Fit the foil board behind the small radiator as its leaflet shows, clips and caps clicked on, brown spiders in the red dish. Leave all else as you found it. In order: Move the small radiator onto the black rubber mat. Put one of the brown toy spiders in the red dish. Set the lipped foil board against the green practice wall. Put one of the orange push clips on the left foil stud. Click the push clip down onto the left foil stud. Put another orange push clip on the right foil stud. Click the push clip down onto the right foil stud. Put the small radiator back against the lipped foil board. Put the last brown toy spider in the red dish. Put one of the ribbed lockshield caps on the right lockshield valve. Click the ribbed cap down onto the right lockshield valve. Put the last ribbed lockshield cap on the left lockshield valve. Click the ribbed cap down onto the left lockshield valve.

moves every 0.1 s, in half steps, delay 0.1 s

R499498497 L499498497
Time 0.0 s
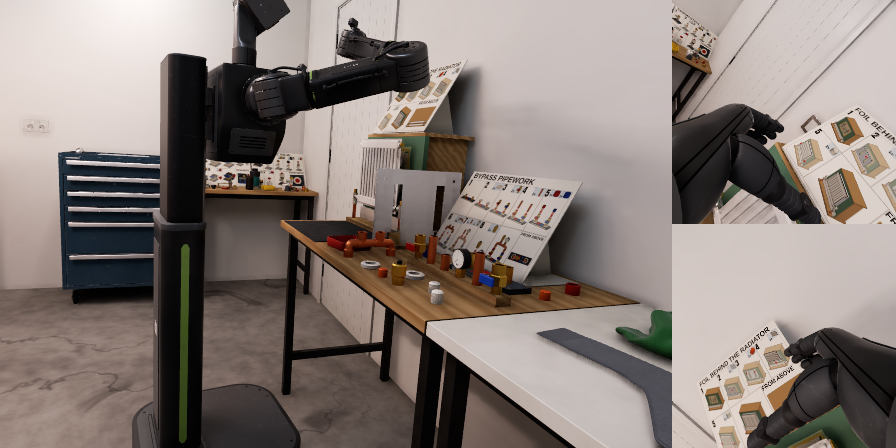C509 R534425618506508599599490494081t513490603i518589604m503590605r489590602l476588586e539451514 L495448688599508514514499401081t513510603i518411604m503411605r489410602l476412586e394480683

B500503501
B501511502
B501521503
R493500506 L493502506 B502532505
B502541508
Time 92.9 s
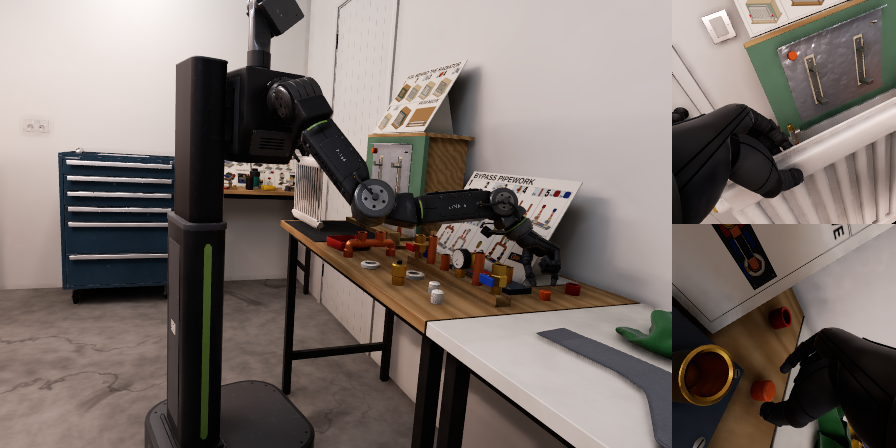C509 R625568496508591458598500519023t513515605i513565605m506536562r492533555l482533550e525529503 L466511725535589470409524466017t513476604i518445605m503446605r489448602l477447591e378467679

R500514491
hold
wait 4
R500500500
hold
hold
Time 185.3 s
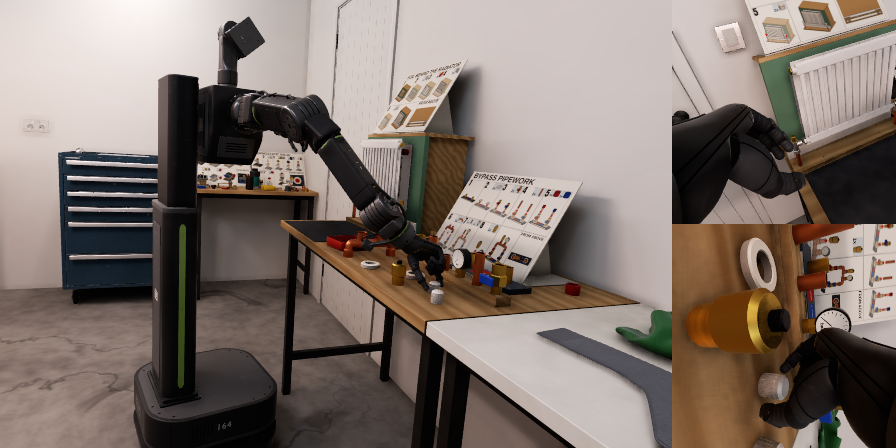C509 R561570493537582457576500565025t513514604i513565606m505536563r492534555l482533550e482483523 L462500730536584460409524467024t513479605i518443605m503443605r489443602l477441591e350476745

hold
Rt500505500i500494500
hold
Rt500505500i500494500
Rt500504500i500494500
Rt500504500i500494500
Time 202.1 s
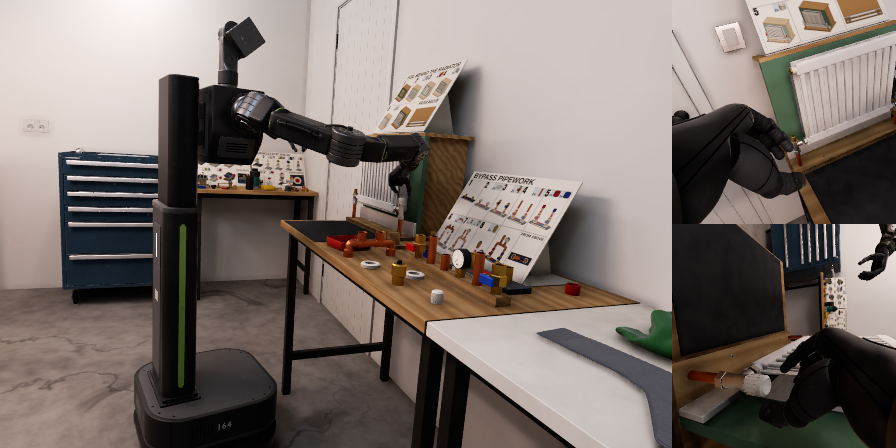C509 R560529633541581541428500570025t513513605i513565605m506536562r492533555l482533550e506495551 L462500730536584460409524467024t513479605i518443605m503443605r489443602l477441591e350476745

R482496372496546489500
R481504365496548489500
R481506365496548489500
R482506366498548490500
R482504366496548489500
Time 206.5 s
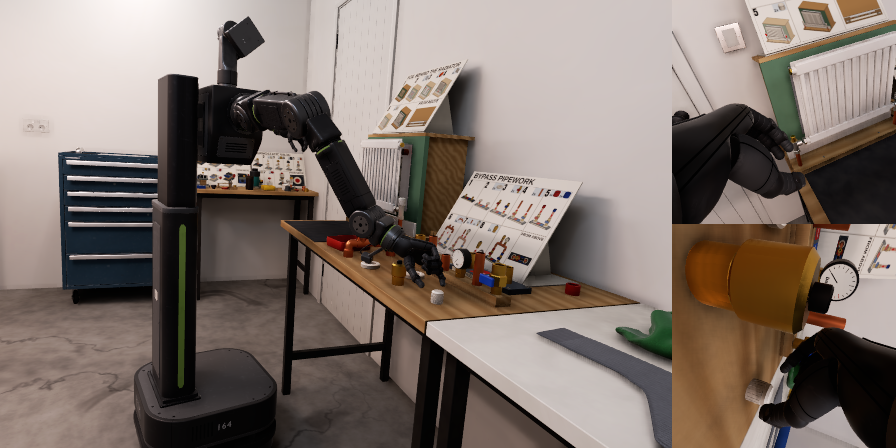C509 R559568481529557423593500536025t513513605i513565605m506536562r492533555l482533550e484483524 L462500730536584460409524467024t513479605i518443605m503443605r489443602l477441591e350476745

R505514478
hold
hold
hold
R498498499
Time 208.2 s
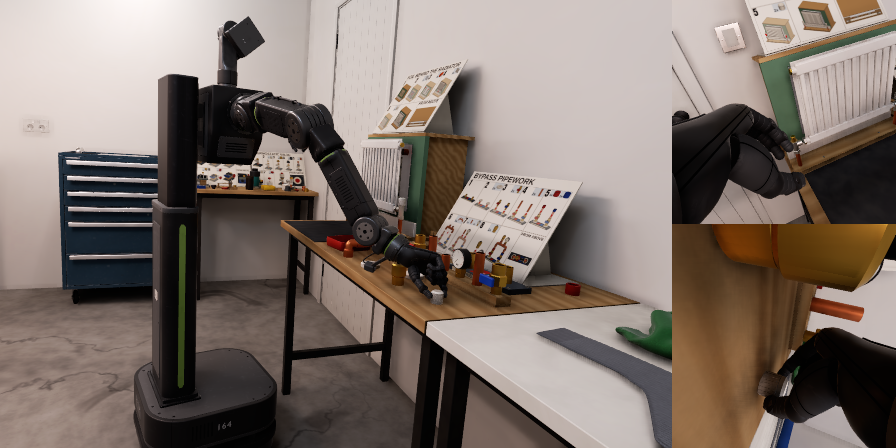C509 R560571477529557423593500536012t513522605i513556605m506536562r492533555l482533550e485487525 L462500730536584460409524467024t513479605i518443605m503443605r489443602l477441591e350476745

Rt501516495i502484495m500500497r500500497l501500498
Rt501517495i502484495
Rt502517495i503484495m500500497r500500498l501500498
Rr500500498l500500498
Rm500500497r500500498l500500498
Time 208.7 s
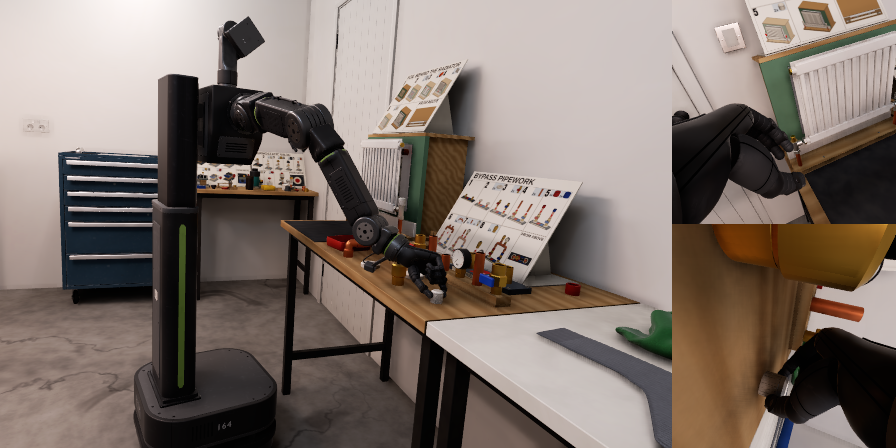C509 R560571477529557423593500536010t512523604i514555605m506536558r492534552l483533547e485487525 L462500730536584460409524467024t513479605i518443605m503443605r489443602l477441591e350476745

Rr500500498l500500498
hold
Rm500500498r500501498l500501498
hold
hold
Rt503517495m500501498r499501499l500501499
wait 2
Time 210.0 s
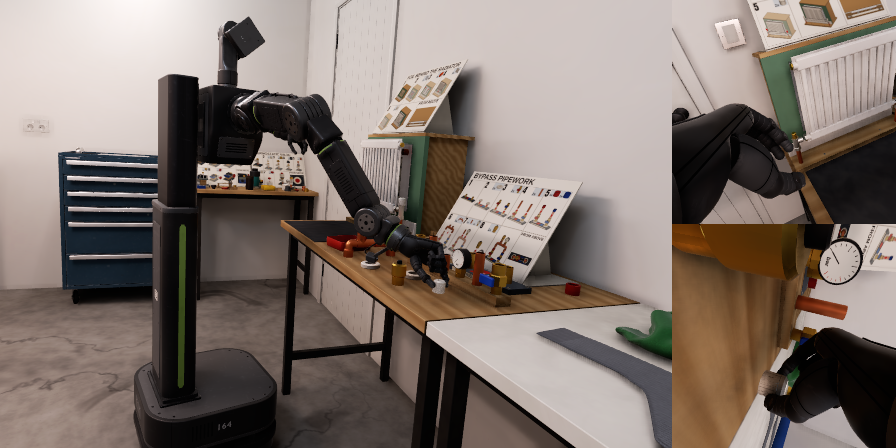C509 R560561479530557424593501538010t513523604i514555605m506537553r491536547l482535543e478477520 L462505732536584460409524467024t513479605i518443605m503443605r489443602l477441591e349475744

R474446613505466504500 L487544525e495496498
R476458629506460507500 L489544526e495500498
R476462636506458507500 L489544526
R475464637506458507500 L489544526
R475464637506456507500 L487544525
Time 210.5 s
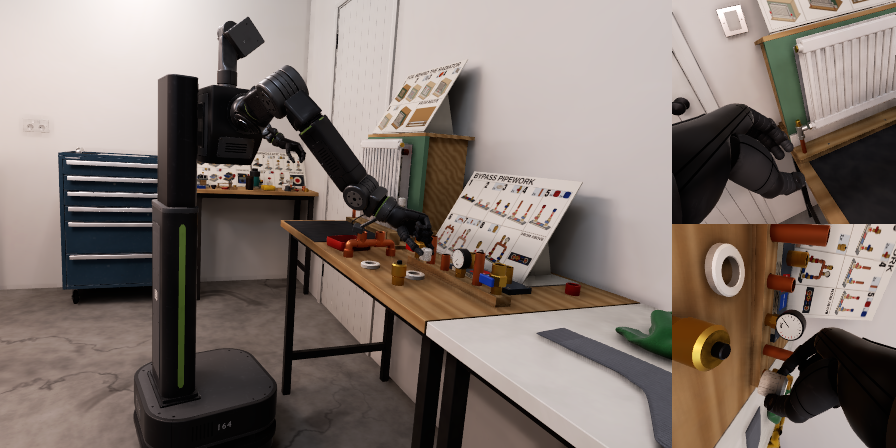C509 R555551503545561435581503558010t513523604i514555605m506537553r491536547l482535543e467467515 L460514738536584460409524467024t513479605i518443605m503443605r489443602l477441591e348475744

R475466637506456507500 L488544523
R476466636506456507500 L488544523
R476466636506458507500 L488544523
R476466636508458508500 L490542524
R475466637508460508500 L492530518
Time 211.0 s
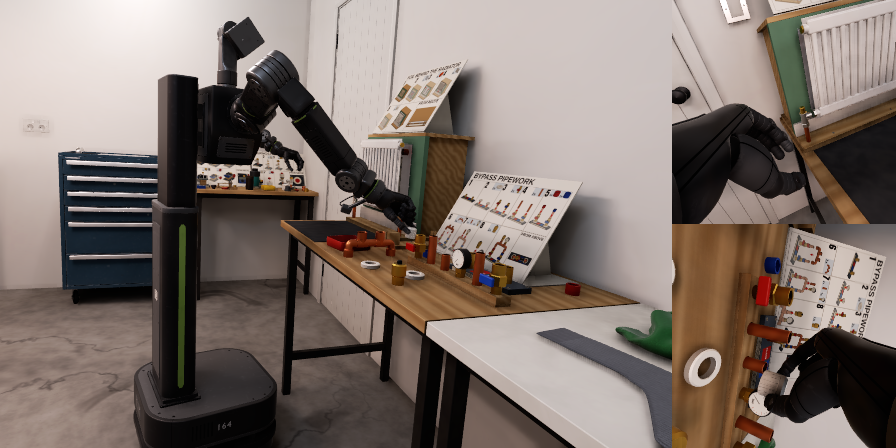C509 R551545531559566452560504580010t513523604i514555605m506537553r491536547l482535543e463460515 L457523742536584460409524467024t513479605i518443605m503443605r489443602l477441591e348476744

R475468637507460505500
R475470637507462505500
R475472637505464504500
R474474639505466504500
R474476639505470504500
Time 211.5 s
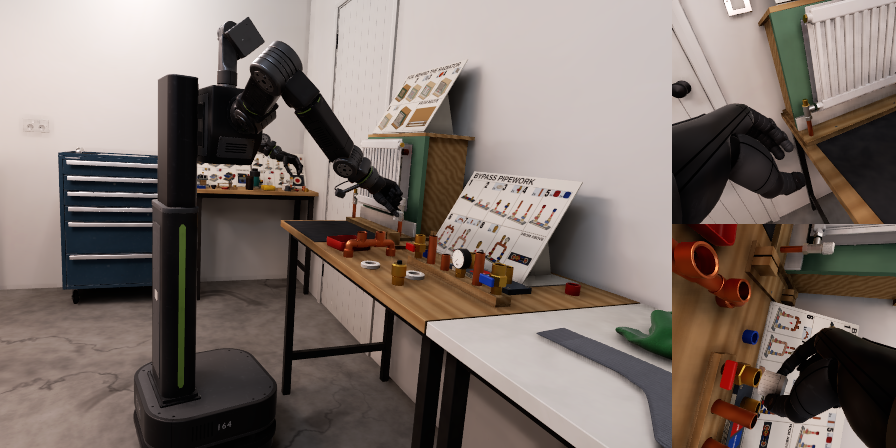C509 R546539560566569471537503593010t513523604i514555605m506537553r491536547l482535543e467455518 L457526744536584460409524467024t513479605i518443605m503443605r489443602l477441591e349476744

R474476639505472502500
R472478638504474502500
R472480638504478502500
R471482640502480501500
R471482640503484499500t503517495l500501500
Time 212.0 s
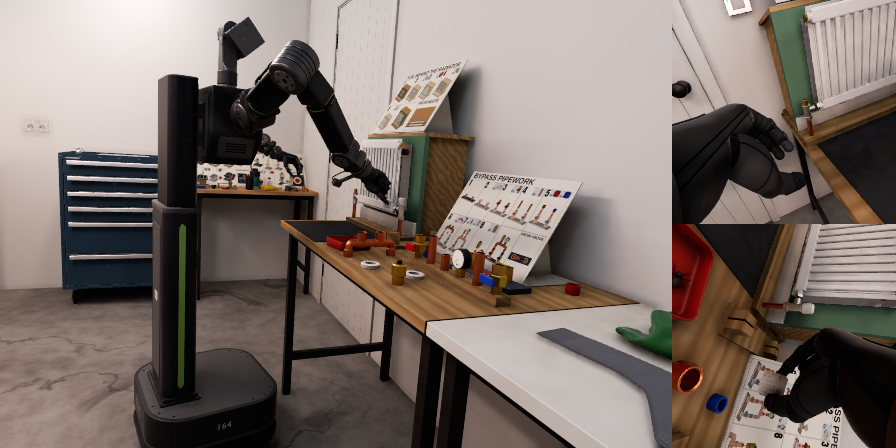C509 R541534589569571485520502598010t513523604i514555605m506537553r491536547l482535543e479456523 L457526744536584460409524467024t513479605i518443605m503443605r489443602l477441591e349476744

R469484639503486497500
R471486636503490497500
R472488630502492496500e528750525
R471490627
R468490632500496496500
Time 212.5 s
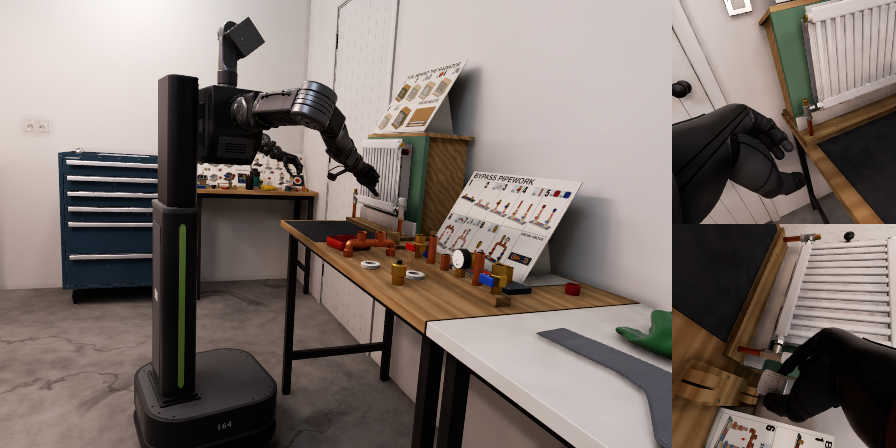C509 R535531618571570491512500599010t514523604i514555605m506537553r491536547l482535543e488493528 L457526744536584460409524467024t513479605i518443605m503443605r489443602l477441591e348476744

R466492642500496496500e541688647 L498500499
R464492648499498493500e544640663
R464490646499500493500e539606670
R463490643501500494500e547556662
R464488637501500494500e584464637
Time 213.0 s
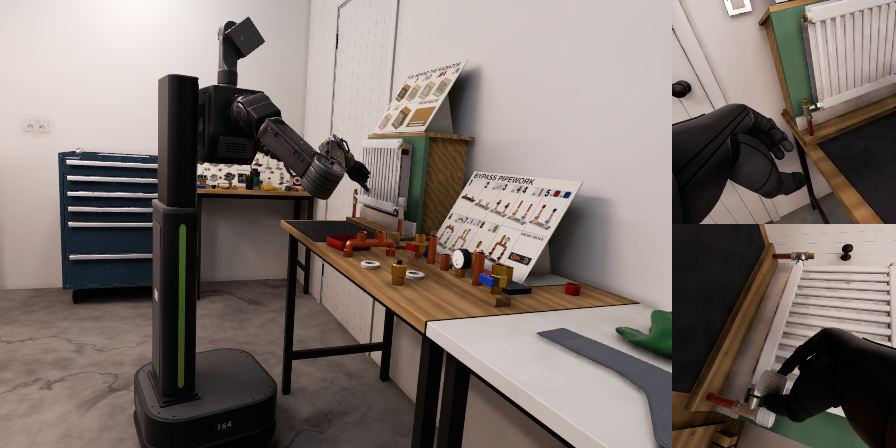C509 R529530647573568491512501599010t514523604i514555605m506537553r491536547l482535543e496523561 L457526745536584460409524467024t513479605i518443605m503443605r489443602l477441591e348476744

R467490625502500495500e613376615
R472494614501500494500e617318617
R477498612500502496500e590310633
R479496617500504496500e553332652
R478492626500504496500e518372659
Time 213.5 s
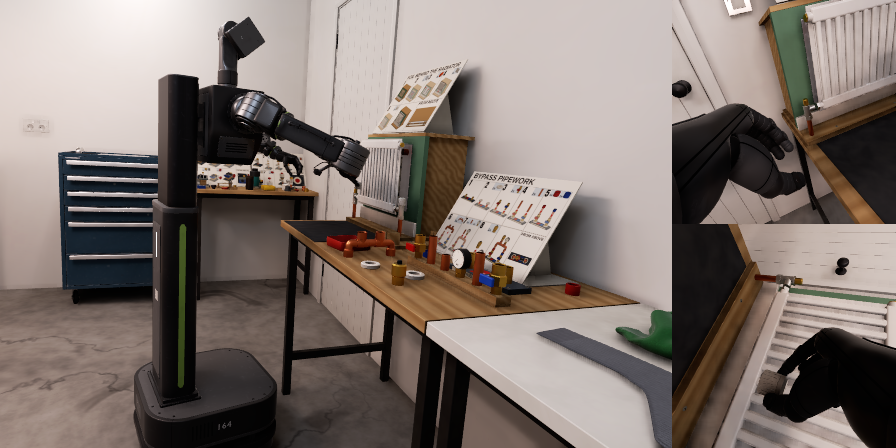C509 R522529674576564491512501599010t514523604i514555605m506537553r491536547l482535543e516494589 L457526744536584460409524467024t513479605i518443605m503443605r489443602l477441591e348476744

R475490631501504494500e489412659
R472492634e469434655
R469492635500502496500e454458646 Le500504500
R468492637500502496500e440482637
R468492639502502495500e430500629 Le502496501
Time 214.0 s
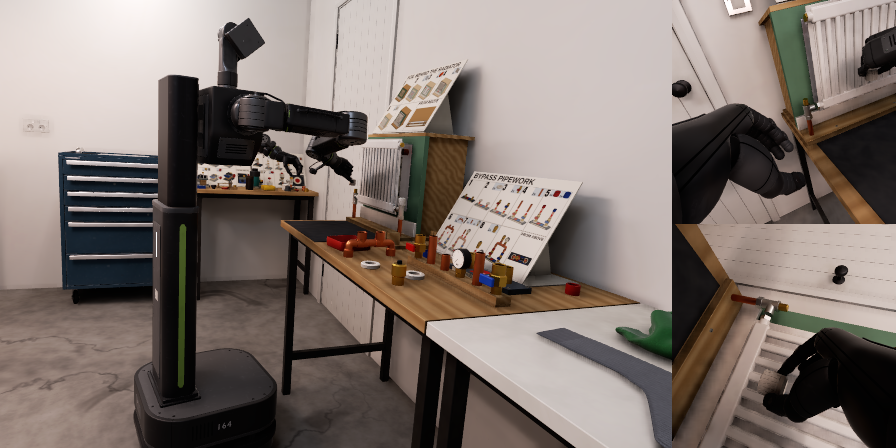C509 R517527702579560487515501599010t514523604i514555605m506537553r491536547l482535543e510480621 L457526745536584460409524467024t513479605i518443605m503443605r489443602l477441591e348476744

R468494637502500495500e421522620
R479498633e417548604
R507502619502500496500e417564584
R534516596e425558567
R559530565e441544546
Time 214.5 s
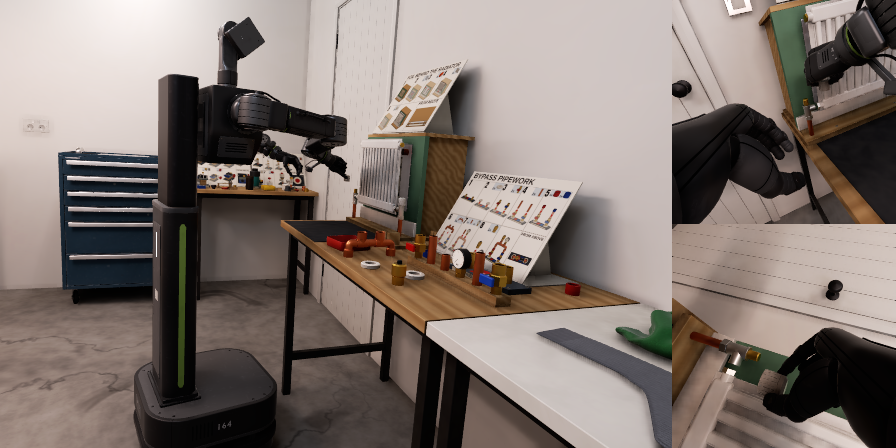C509 R514526730581557486517501599010t514523604i514555605m506537553r491536547l482535543e493488643 L457526745536584460409524467024t513479605i518443605m503443605r489443602l477441591e348476744

R562532538
R546524516
hold
hold
hold
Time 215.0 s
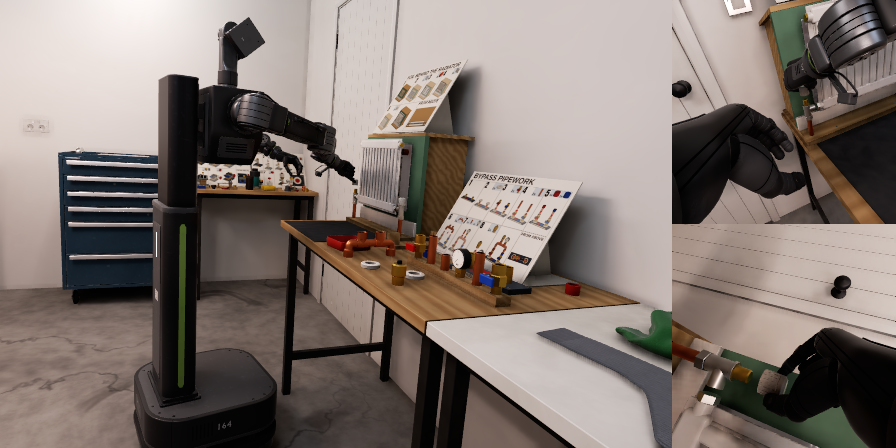C509 R523531738581557486516500599010t514523604i514555605m506537553r491536547l482535543e488491646 L457526745536584460409524467024t513479605i518443605m503443605r489443602l477441591e348476744

hold
hold
hold
L500498496
R501498494 L504498495
hold
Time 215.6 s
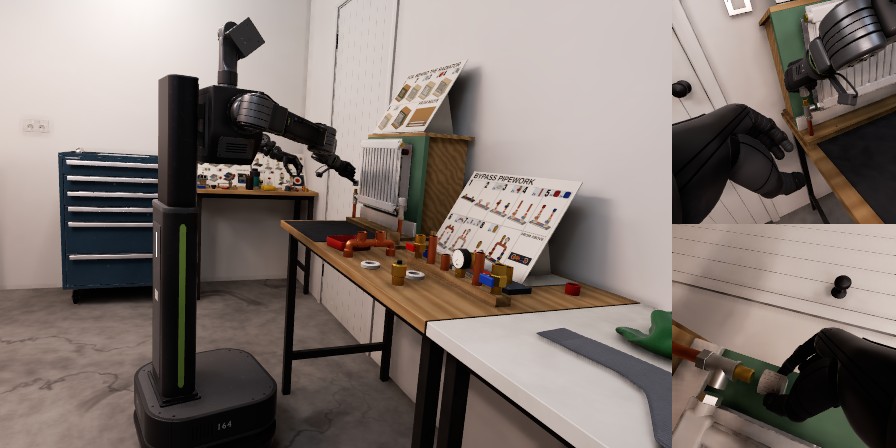C509 R523531737581557487516500599010t514523604i514555605m506537553r491536547l482535543e488491646 L457526744537584460409524467024t513479605i518443605m503443605r489443602l477441591e348476744

hold
hold
hold
R499508497
R500516500
R500518500t500517495e484522506
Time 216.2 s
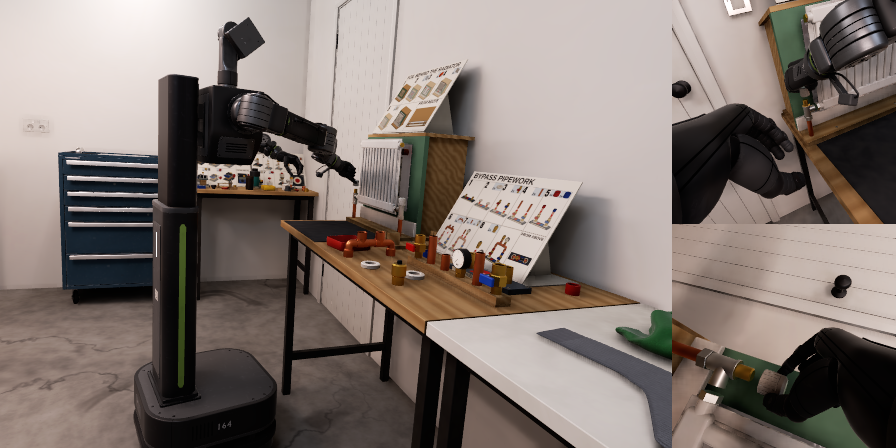C509 R524532737581557487516500599010t514523604i514555605m506537553r491536547l482535543e488492646 L457526744537584460409524467024t513479605i518443605m503443605r489443602l477441591e349477744

R500514500e485522504
R499510497
R497508497
R499506497
R501506498
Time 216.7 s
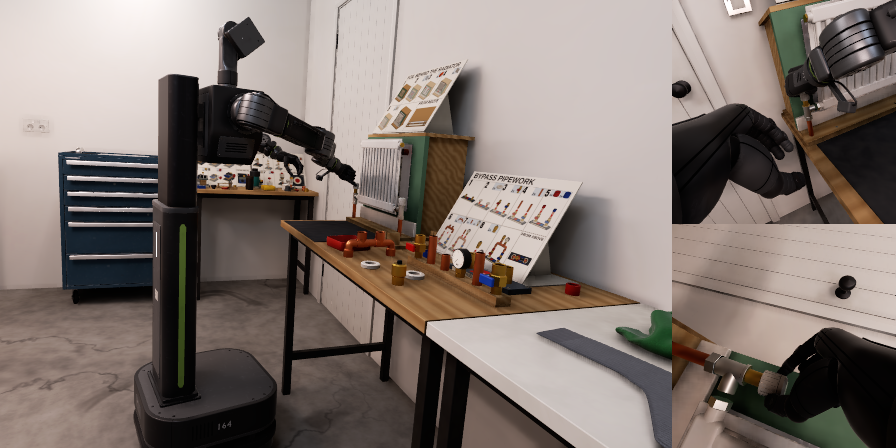C509 R524535738581557487516500599010t513523604i514555605m506537553r491536547l482535543e486495646 L457526744536584460409524467024t513479605i518443605m503443605r489443602l477441591e349476744

R502506496
R501506494
R499506493t503517495
R498508495 L500498496
R497512497
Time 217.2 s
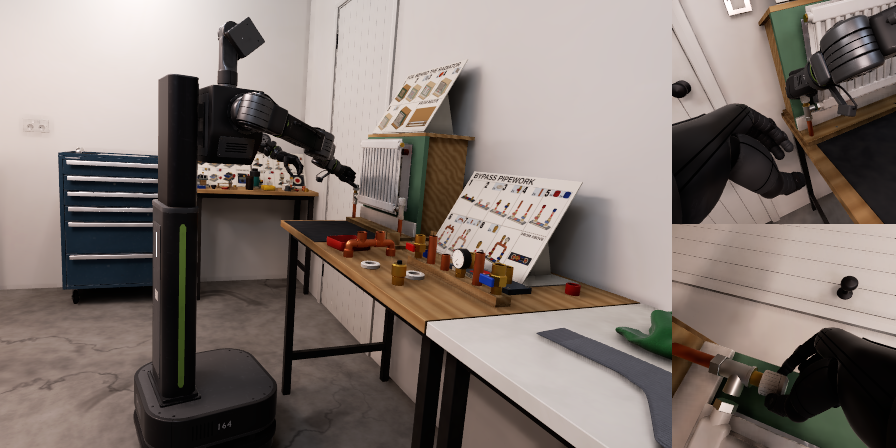C509 R524537738581557487516500599010t514524604i514555605m506537553r491536547l482535543e486496646 L457526744537584460409524467024t513479605i518443605m503443605r489443602l477441591e349476744

R499514497
R499510497
hold
hold
hold
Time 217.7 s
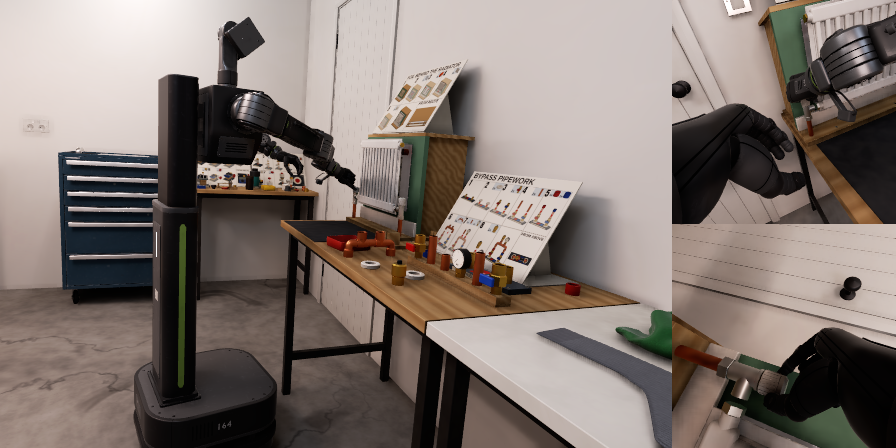C509 R524539738581557487516500599010t514524604i514555605m506537553r491536547l482535543e485497647 L457526744537584460409524467024t513479605i518443605m503443605r489443602l477441591e349476744

Rt501508498i501491498
Rt501500500i501500500
Rt500499500i500501500
Rt500499500i500501500
Rt500498500i500502500
Rt500498500i500502500
Rt500495500i500505500m500499504r500500502l500498502
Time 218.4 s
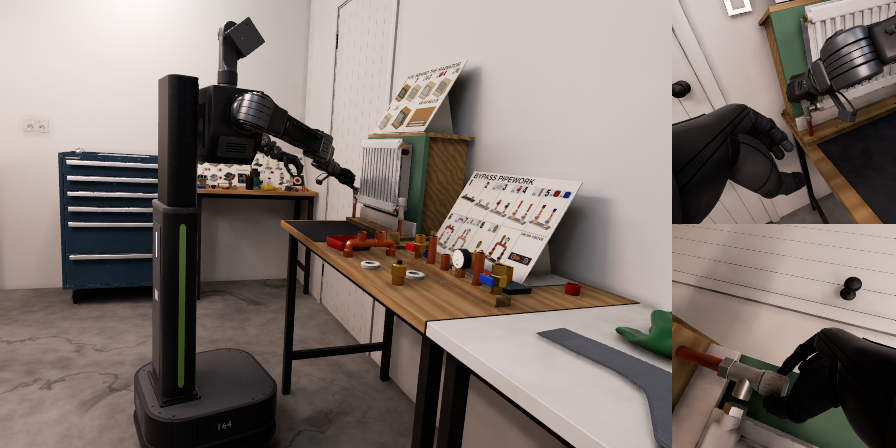C509 R524539738581557487516500599015t513521605i514558605m506537553r491536547l482535543e485497647 L457526744536584460409524467024t513479605i518443605m503443605r489443602l477441591e349476744

Ri499503500m500499506r500499503l500499502
Ri499502500m500499506r500498506l501498504
Rt499499500m499500505
Rr500500503l500500501
R499496497m500500502r500500502l500500501
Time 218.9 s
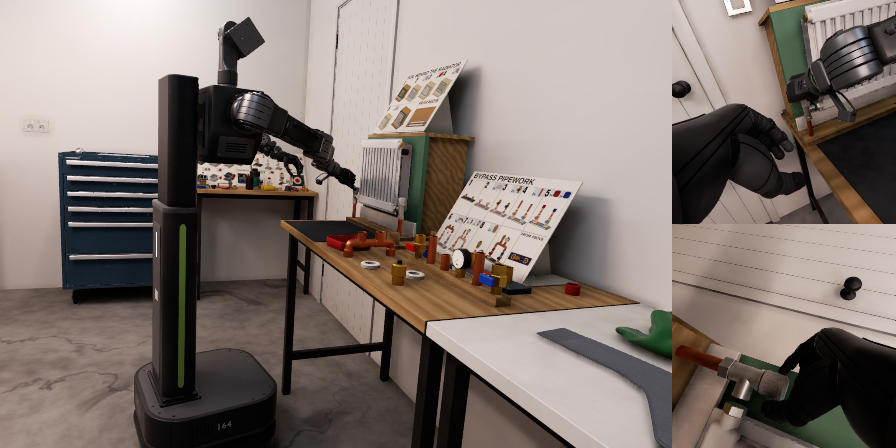C509 R524539738581557487516500599020t513516605i513562605m505536561r492534553l482533547e485497647 L457526744537584460409524467024t513479605i518443605m503443605r489443602l477441591e349476744

R499488497r500500502l500500501
R498478495m500500501
R499470493r500500501l500500501
R496468489l500500501
R492474483l500500501
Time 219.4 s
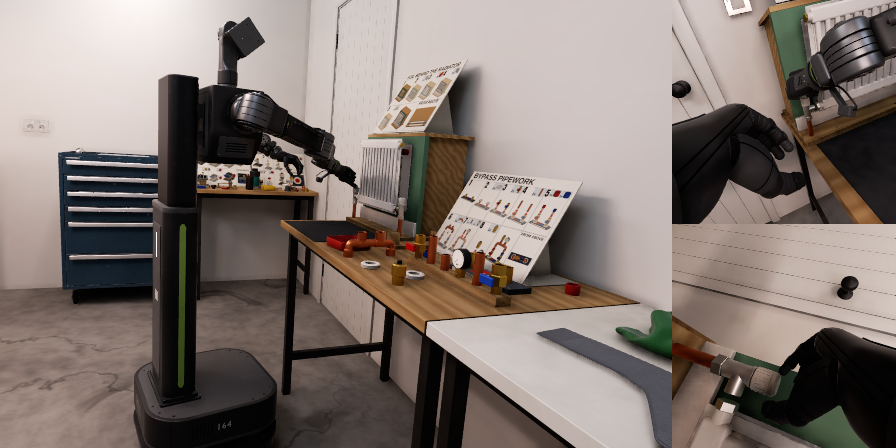C509 R524535737581557487516500599020t512516605i513562605m505536562r492534555l482533549e487495646 L457526744537584460409524467024t513479605i518443605m503443605r489443602l477441591e349476744

R487484470l501500501
R485492465
R488500467
R491506476l500500501
R495512487
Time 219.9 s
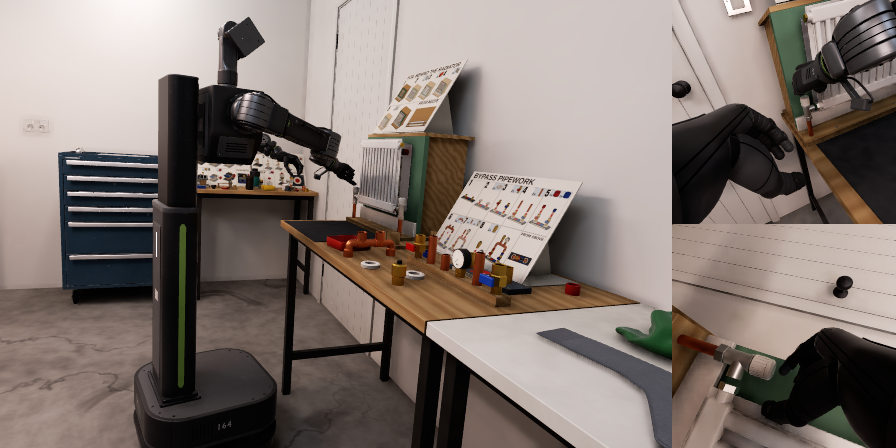C509 R521534732581557487516500599020t512516605i513562605m505536562r492534555l482533550e492496641 L457526744537584460409524467024t513479605i518443605m503443605r489443602l477441591e349476744

R496514494
R500518496
R499518497i500501500
R500520496
R501522498
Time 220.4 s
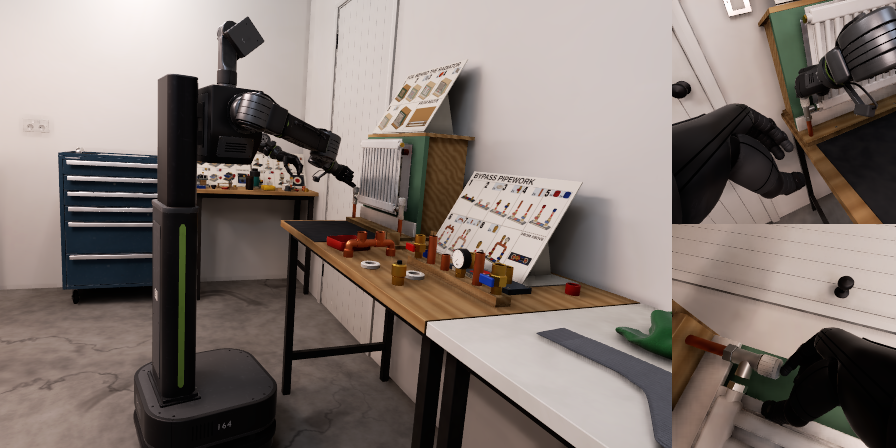C509 R521535731582556487516499599020t512516605i511563605m505536562r492534555l482533550e492497641 L457526744537584460409524467024t513479605i518443605m503443605r489443602l477441591e349476744

hold
hold
hold
R503512499i502499501
R501496498i503499501
R505486504
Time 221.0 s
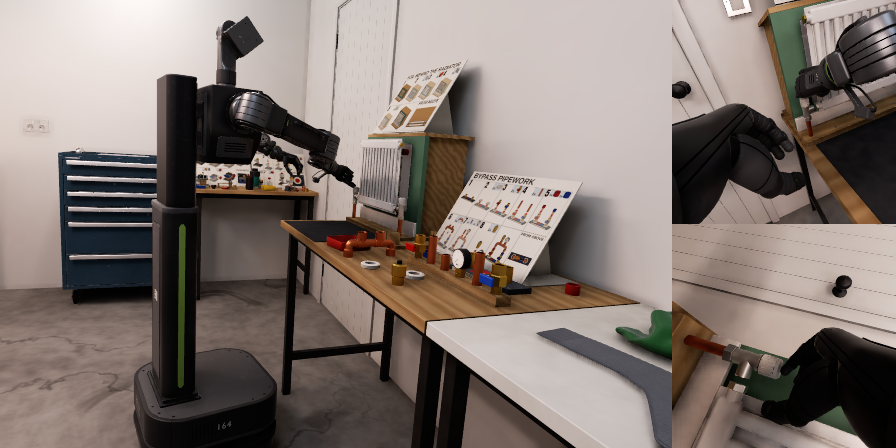C509 R521535731582556488516498599020t512516605i511563605m505536562r492534555l482533550e492497641 L457526744537584460409524467024t513479605i518443605m503443605r489443602l477441591e349477744

R509482515
R513486525
R513492530i500501500
R511506525i499501500
R507518514
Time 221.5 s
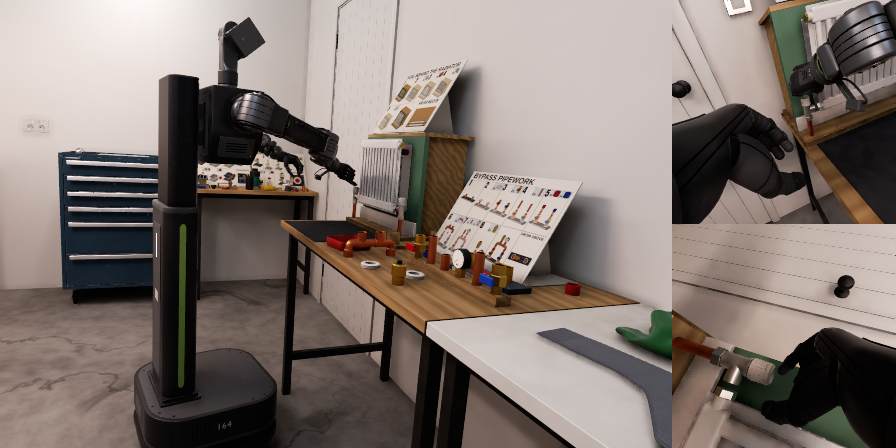C509 R523534736581557486516500599020t512516605i514562606m505536562r492534555l482533550e488495645 L457526744537584460409524467024t513479605i518443605m503443605r489443602l477441591e349476744

R502528505
R501530498
R499524497
hold
hold
